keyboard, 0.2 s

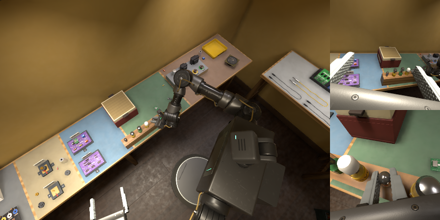R -82 1157 459, -69 66 29, 39 0 92, 19. L -228 767 -28, -34 25 91, 94 3 34, 110. Base. Camera 1279, 0 91 42, 100 -1 0

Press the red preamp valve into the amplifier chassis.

R> d2 r18 w5 e1 x19
